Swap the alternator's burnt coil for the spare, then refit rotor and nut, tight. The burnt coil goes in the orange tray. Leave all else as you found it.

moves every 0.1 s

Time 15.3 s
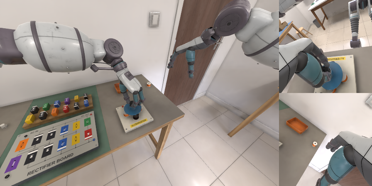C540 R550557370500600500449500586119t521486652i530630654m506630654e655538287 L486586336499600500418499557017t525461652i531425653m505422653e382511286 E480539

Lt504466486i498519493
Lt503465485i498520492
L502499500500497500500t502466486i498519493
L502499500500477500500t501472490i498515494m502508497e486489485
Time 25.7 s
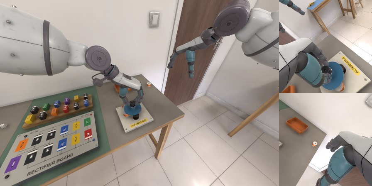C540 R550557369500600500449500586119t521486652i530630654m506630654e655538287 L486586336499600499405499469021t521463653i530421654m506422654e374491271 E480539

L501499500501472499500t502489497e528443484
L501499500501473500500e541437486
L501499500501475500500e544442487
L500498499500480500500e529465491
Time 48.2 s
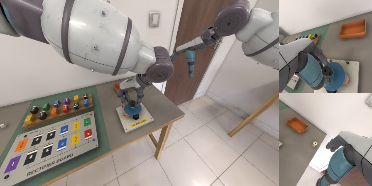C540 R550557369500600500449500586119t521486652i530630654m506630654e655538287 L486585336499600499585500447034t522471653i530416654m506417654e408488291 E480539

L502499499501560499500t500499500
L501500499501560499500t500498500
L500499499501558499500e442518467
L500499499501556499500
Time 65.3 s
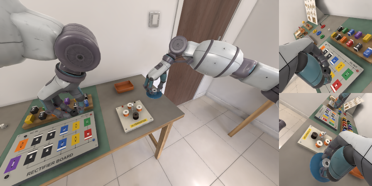C540 R517587360500600499407499464024t521535653i531579654m506579653e633552315 L432570309500600500599500515020t522465653i530423654m506425654e372475255 E480539

R500538500e503508496
R499526500
R500516500
R500512499
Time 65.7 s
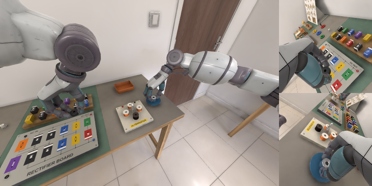C540 R517600361500600500407500464024t521535653i531579654m506579653e633555314 L432570309500600500599500515020t522465653i530423654m506425654e372475255 E480539

R500506499
hold
R500500500
hold
Rt502515496i499490497m501496498
R500501500t501505499i500497499m500498499
Rt500499500i500501500m500501500
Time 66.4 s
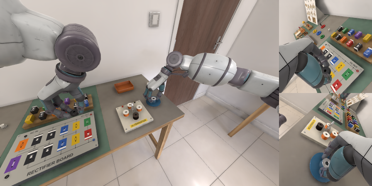C540 R517602360500600500407500464026t522534653i531580654m506580653e633556314 L432570309500600500599500515020t522465653i530423654m506425654e372475255 E480539

hold
R500499500i500501500m500501500
R500492500t500499500m500501500
R500481500t500497500i500503500m500503500
R498465498t500493500i500508500m500508500
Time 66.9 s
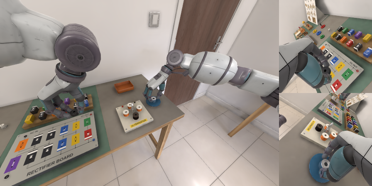C540 R517598360500600500407500464030t521532653i531582654m505582653e633555314 L432570309500600500599500515020t522465653i530423654m506425654e372475255 E480539

R495455494500499500500t500494500i499508500m500507501e496486506
R487455486500497500500t500497500m500505501
R478461477500494500500
R470475468500492500500
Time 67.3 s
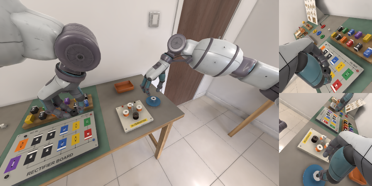C540 R512581355500600500408500460043t521526653i530590654m505589654e630550318 L432570309500600500599500515020t522465653i530423654m506425654e372475255 E480539

R465486464500491500500
R463495461500490500500e478500518
R463498461499490500500e475500519
R466500462499491500500e474501518
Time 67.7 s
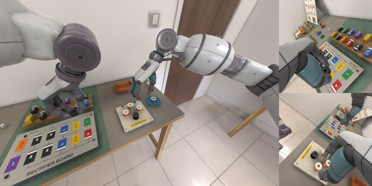C540 R498577340500600501415501448043t521526653i530590654m505589654e621550325 L432570309500600500599500515020t522465653i530423654m506425654e372475255 E480539

R470501467499492500500e477504516
R480505478500495501500
R489508488500497501500
R496506495
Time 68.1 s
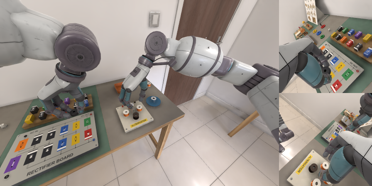C540 R489579330500600501419501441043t521526653i530590654m505589654e614552330 L432570309500600500599500515020t522465653i530423654m506425654e372475255 E480539

hold
hold
hold
R502508497
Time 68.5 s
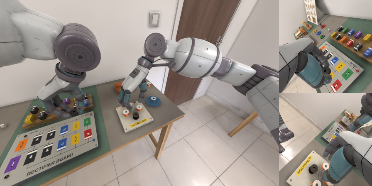C540 R489579329500600500419500441043t521526653i530590654m505589654e614552330 L432570309500600500599500515020t522465653i530423654m506425654e372475255 E480539

R503518493
R504529492 L500500500
R502535495e506511494
R501534498
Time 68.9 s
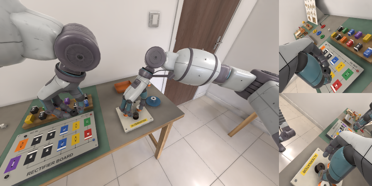C540 R490592327500600500419500441043t521526653i530590654m505589654e616556328 L432570309500600500599500515020t522465653i530423654m506425654e372475255 E480539

R500527500
R501520500
R500514500500500500500
R500508499
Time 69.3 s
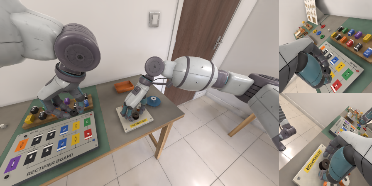C540 R490599327500600500419500441043t521526653i530590654m505589654e617560326 L432570309500600500599500515020t522465653i530423654m506425654e372475255 E480539

hold
R500500500
hold
Rt500501500m500499500
Rt500505500i500496500m500495500
R500500500500499500500t500508500i500493500m500492500
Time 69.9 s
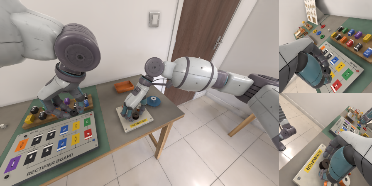C540 R490599327500600500419500441037t521529653i530588654m505586654e617560326 L432570309500600500599500515020t522465653i530423654m506425654e372475255 E480539

Rt500510500i500490500m500495500
R500500500500500500500t500503500i500497500m500495500
Rt500497500i500496500m500496500
Rt500501500i500501500m501500500
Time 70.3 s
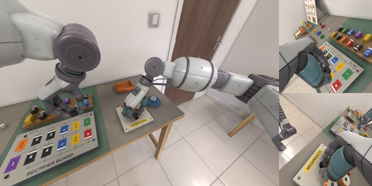C540 R490599327500600500419500441028t521532653i530581654m505580654e617560326 L432570309500600500599500515020t522465653i530423654m506425654e372475255 E480539

Rt501508498i500496499m500499499
Rt501515497i500492498m500497499
Rt501518495i500490497m500495498
R500499500t501516496
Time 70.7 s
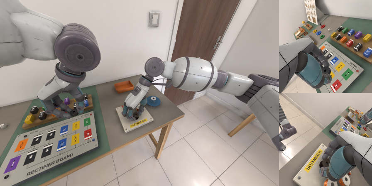C540 R490599327500600500419500441023t521536653i530579654m506579654e617560326 L432570309500600500599500515020t522465653i530423654m506425654e372475255 E480539

R499494500t501516496i499491498
R499486500m500496499
R499475500
R499466500e498486504
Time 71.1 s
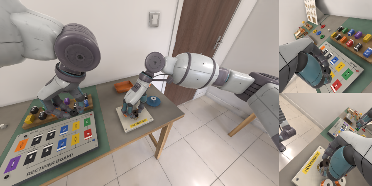C540 R490593327500600500419500441023t521536653i529579654m505580654e617558327 L432570309500600500599500515020t522465653i530423654m506425654e372475255 E480539

R498458504e494481507
R496455510t501510498i500493498m501497499e490481509
R492466525t501511497i500492497m501496498e483488512
R487480539t501514496i500491497e478493514
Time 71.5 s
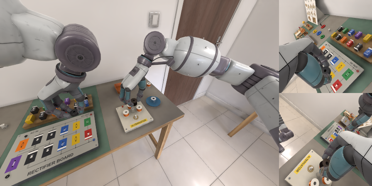C540 R488578334500600500420500441023t522536653i530579654m506580654e613552331 L432570309500600501599500515020t522465653i530423654m506425654e372475256 E480539

R483494549t501516496i500490497m500495498e472499516
R482498554e470500516
R481500555e470499515
R482500555
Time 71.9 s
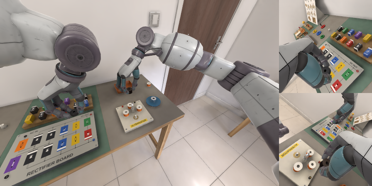C540 R480576355500600499420499441023t522536653i530579654m506580654e601551337 L432570309500600500599500515020t522465653i530423654m506425654e372475255 E480539

R482500555
R481501555e464497514
R481501555e463494513
R481500555e459493513
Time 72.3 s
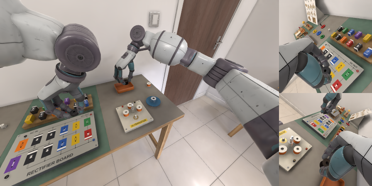C540 R473576377499600499420499441023t522537653i530579654m505580654e586550343 L432570309500600500599500515020t522465653i530423654m506425654e372475255 E480539

R481500555e456493512
R482502554e454492511
R484510547e459495508
R487519538502501499500e466500505
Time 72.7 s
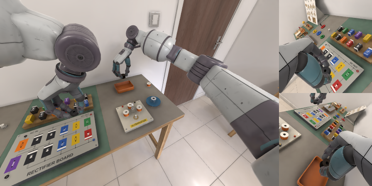C540 R466579397500600498420499441022t522537653i530579654m505580654e569548347 L432570309500600500599500515020t522465653i530423654m506425654e372475255 E480539

R493523523e481505502
R497521511e493507500
R500514503
hold
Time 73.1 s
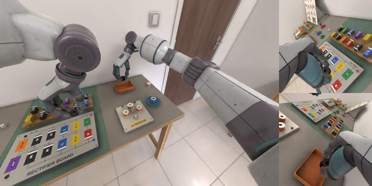C540 R465586402500600500419500441022t522537653i530579654m505580654e563550348 L432570309500600500599500515020t522465653i530423654m506425654e372475255 E480539

R501501500
hold
hold
hold
R499506495
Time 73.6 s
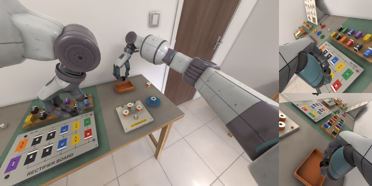C540 R465586402500600500419500441022t522537653i530579654m505580654e563551348 L432570309500600500599500515020t522465653i530423654m506425654e372475255 E480539

R498514491
R498526491
R499531494
R500530497e504513498
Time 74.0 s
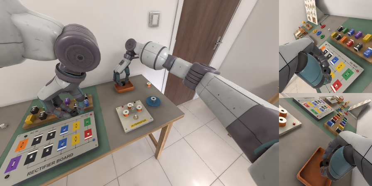C540 R464596399500600500419500441022t522537653i530579654m505580654e565556347 L432570309500600500599500515020t522465653i530423654m506425654e372475255 E480539

R500521500e502507499
R500514500
R500510500
R500505500
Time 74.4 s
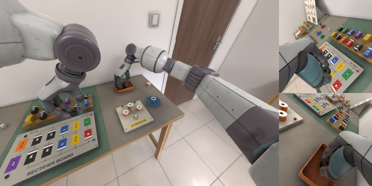C540 R464602399500600500419500441022t522537653i530579654m505580654e566559346 L432570309500600500599500515020t522465653i530423654m506425654e372475255 E480539

hold
R500501500
hold
Rt501511497i499492498m501496499
R500501500500499500500t500504499i500497499m500499499
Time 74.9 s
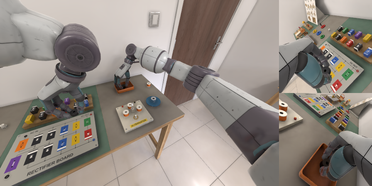C540 R464602399500600500419500441023t522536653i530579654m506580654e566559346 L432570309500600500599500515020t522465653i530423654m506425654e372475255 E480539

Rt500499500i500501500m500501500
hold
Ri500501500m500501500
Rt500499500i500501500m500501500
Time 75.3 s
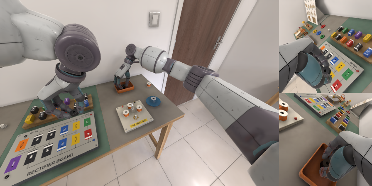C540 R464602399500600500420500440026t522535653i530581654m505582654e566559346 L432570309500600500599500515020t522465653i530423654m506425654e372475255 E480539

R500499500t500497500i500503500m500503500
R500491500t500493500i500507500m500507500
R500481500m500506500
R503468501500501500500
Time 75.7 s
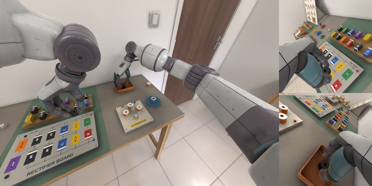C540 R464597399500600500420500441039t521528653i530587654m505588654e566558346 L432570309500600500599500515020t522465653i530423654m506425654e372475255 E480539

R508461502t500499500e504481502
R522467505e514482500
R537479507e525489497
R550492510e532497495
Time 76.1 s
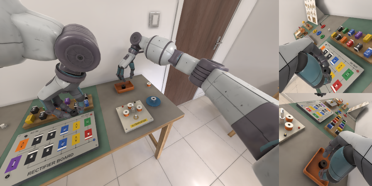C540 R475586401500600501419500441040t521528653i530588654m505588654e571552347 L432570309500600501599500515020t522465653i530423654m506425654e372475256 E480539

R555498512e534499493
R557500512e534500492
R556500512e532500491
R556501511e530500491
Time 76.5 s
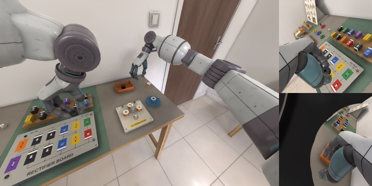C540 R498586406500600501419500441040t521528653i530588654m505588654e585552343 L432570309500600500599500515020t522465653i530423654m506425654e372475255 E480539

R552500511e526497492
R542500509e520497493
R528500506
R513500502
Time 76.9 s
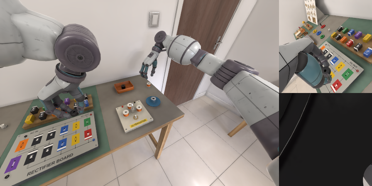C540 R513586409500600500419500441040t521528653i530588654m505588654e594551340 L432570309500600500599500515020t522465653i530423654m506425654e372475255 E480539

R504500501
R500500500
hold
R500500500500501500500
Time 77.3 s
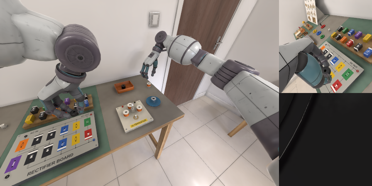C540 R514586409500600500419500441040t521528653i530588654m505588654e595551340 L432571309500600500599500515020t522465653i530423654m506425654e372475255 E480539

R500501501500505500500
R499503501500510500500
R499504501500515500500
R500504502500518501500
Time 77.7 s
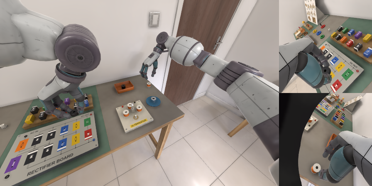C540 R513587409501600500411501455040t521528653i530588654m505588654e598552338 L432571309500600500599500515020t522465653i530423654m506425654e372475255 E480539

R500504502500519501500
R501505502500519501500e520500491
R500504502500516500500
R500503501500513500500
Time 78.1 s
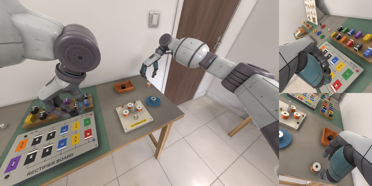C540 R513588410500600499403500478040t521528653i530588654m505588654e605552335 L432570309500600500599500515020t522465653i530423654m506425654e372475255 E480539

R499502500500508500500
hold
hold
hold
R500505497t500498500i500502500m500502500
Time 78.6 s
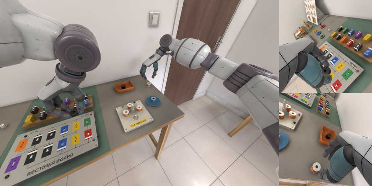C540 R513589410500600499402500483040t521528653i530588654m505588654e607553334 L432570309500600500599500515020t522465653i530423654m506425654e372475255 E480539

R499512493
R500521493
R500526495
R500525497
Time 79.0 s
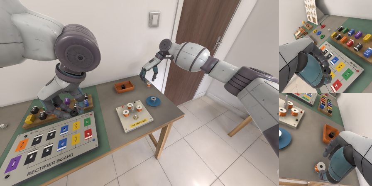C540 R513596408500600500402500483043t521526653i530590654m505590654e609556332 L432570309500600500599500515020t522465653i530423654m506425654e372475256 E480539

R500519499
R500513500
R500510500e501502499
R500507500e502499499
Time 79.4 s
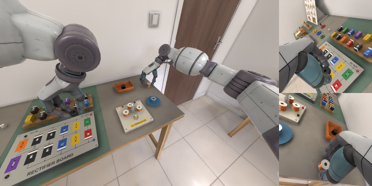C540 R513603407500600500402500483044t521526653i530590654m505590654e609559332 L432570309500600500599500515020t522465653i530423654m506425654e372475255 E480539

hold
hold
hold
Rt500501500m500499500 Lt502489498i499509497m500502500
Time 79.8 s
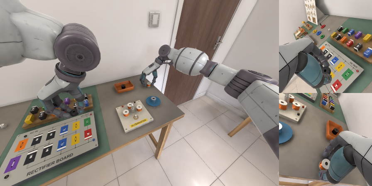C540 R513603407500600500402500483044t521526653i530590654m505590654e609558332 L432570309500600500599500515020t522465653i530423654m506425654e372475255 E480539

Rt500505500i499496500m500496500
Rt500508500i499493500m500492500
Rt500510500i500490500m500490500
Rt500501500i500501500m501500500
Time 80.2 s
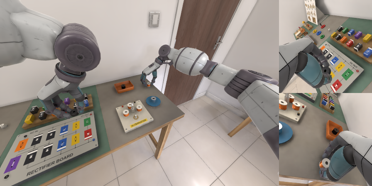C540 R513603407500600500402500483027t521534653i530582654m505581654e609558332 L432570309500600500599500515021t522465653i530423654m506425654e372475255 E480539

Rt501506499i500497500m501499500
Rt501512497i500493498m500498499
Rt502517496i500489498m500494499
Rt501514496
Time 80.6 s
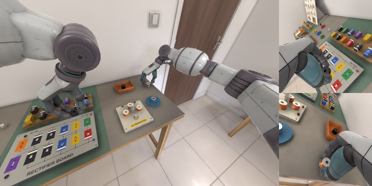C540 R513603407500600500402500483023t522538652i530582654m506581654e609558332 L432570309500600500599500515021t522465653i530423654m506425654e372475255 E480539

R500500499500499500500t501514496i500490497m500495498
Ri499489497m500495498
hold
Rt501511497i499491498m500496499
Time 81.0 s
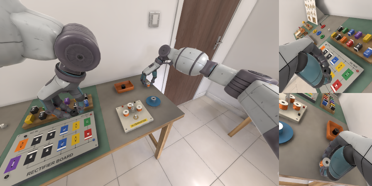C540 R513603407500600500402500482023t522538652i530582654m505581654e609558332 L432570309500600500599500515021t522465653i530423654m506425654e372475255 E480539

Rt501509498i500493499m501497500
Ri500493498
hold
R500499500m500497499
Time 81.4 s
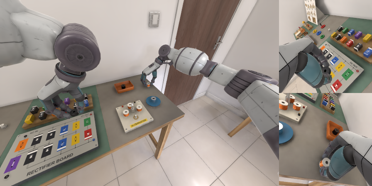C540 R513603407500600500402500482024t522537653i530581654m506581654e609558332 L432570309500600500599500515021t522465653i530423654m506425654e372475255 E480539

R500492500500501500500
R500483500
R500467500
R499455499
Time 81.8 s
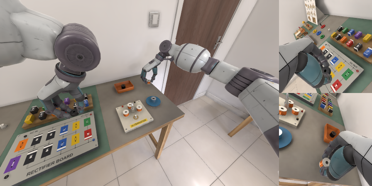C540 R513594407500600500402500483024t522537653i530581654m506581654e609556332 L432570309500600500599500515021t522465653i530423654m506425654e372475255 E480539

R497451491500498500500t501512497i500492498e500481502
R494456480500496500500t501513496i500491498m500496498e504483499
R490468466500494500500t501515496i499490498m500495498e510488495
R487479455500493500500e513493493
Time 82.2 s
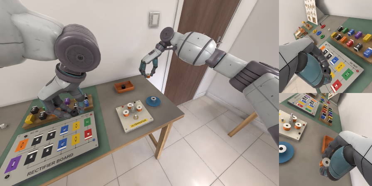C540 R510578397500600500403500477023t521538652i530582654m505581654e611550332 L432570309500600500599500515021t522465653i530423654m506425654e372475256 E480539

R485490448500492500500t501515496i499489497 Lt500489497m500502499
R485495446499491500500
R484500445499491500500
R484500445499491501500e509502494
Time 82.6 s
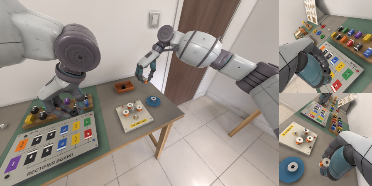C540 R504576376501600501406501465023t521538652i530581654m505581654e616550329 L432570309500600500599500515021t521465653i530423654m505425654e372475255 E480539

R484501445499491501500e506500496
R484500445498491500500e503501498
R484501445498491500500e501502499
R484501445499491500500e499502500
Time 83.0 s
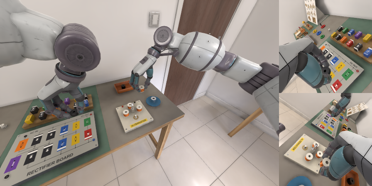C540 R498576353500600501411501454023t521538652i530581654m505581654e618550327 L432570309500600500599500515021t521465653i530423654m505425654e372475255 E480539

R484501445499491501500e498502501
R484501446499491501500e495502503
R486502450499492500500e494502504
R487504457499493500500e493502504
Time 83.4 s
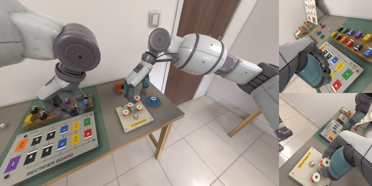C540 R492577332501600501417501444023t521538652i530581654m505581654e617550328 L432570309500600500599500515021t521465653i530423654m505425654e372475255 E480539

R491509472499495500500
R495513486
R499511496
R500505499499500501500
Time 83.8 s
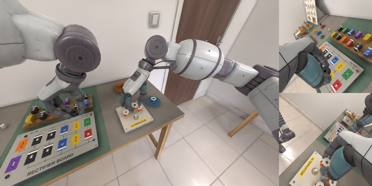C540 R490581327501600501419501441023t521538652i530581654m505581654e615552329 L432571309500600500599500515021t521465653i530423654m505425654e372475255 E480539

hold
hold
R500510501
R501521502 Lt502489497
